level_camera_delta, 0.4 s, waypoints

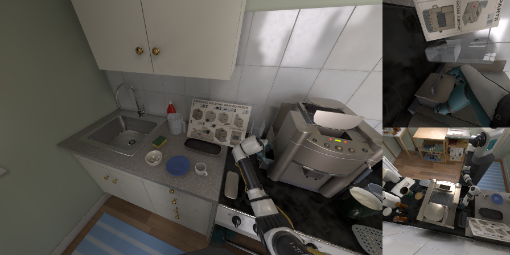R 409 562 486, 66 73 -17, 24 1 97, 82, tips 15 0 125, 21 99 125, 4 96 126, -13 95 122, -27 93 108. Base. Camera 1576, -1 59 80, 100 2 0

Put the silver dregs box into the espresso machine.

R500500500500500500512t500491499i500504500m500508500r500508500l499508496 B500500500
